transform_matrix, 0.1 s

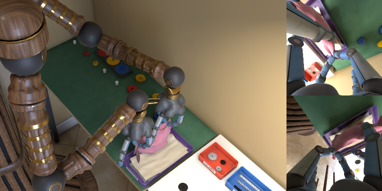R 430 -270 942, 1 1 -100, 52 -85 0, 1, tips 0 -6 175, 116 0 177, 2 15 174, -115 0 177. L 597 -224 942, -3 -2 -100, -48 88 0, 0, tips 0 11 175, 115 0 177, 0 -8 173, -115 0 177. Base. Camera 47 -1104 2297, 29 59 -75, 91 -41 3
right matrix: 0.852 0.523 0.014 0.430 0.523 -0.853 0.008 -0.270 0.016 0.001 -1.000 0.942; gripper: 0.001; thumb: 0.000 -0.006 0.175; index: 0.116 0.000 0.177; middle: 0.002 0.015 0.174; ring: -0.115 0.000 0.177
left matrix: -0.876 -0.481 -0.027 0.597 -0.480 0.877 -0.019 -0.224 0.033 -0.004 -0.999 0.942; gripper: 0.000; thumb: 0.000 0.011 0.175; index: 0.115 0.000 0.177; middle: 0.000 -0.008 0.173; ring: -0.115 0.000 0.177
base: 0.000 0.000 0.000

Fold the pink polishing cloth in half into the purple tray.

right matrix: 0.853 0.522 0.016 0.437 0.522 -0.853 0.005 -0.265 0.016 0.004 -1.000 0.944; gripper: 0.000; thumb: 0.000 -0.001 0.172; middle: 0.000 0.007 0.170
left matrix: -0.881 -0.473 -0.029 0.605 -0.473 0.881 -0.018 -0.220 0.034 -0.002 -0.999 0.944; thumb: 0.000 0.006 0.172; middle: 0.000 -0.001 0.169
base: 0.000 0.000 -0.001
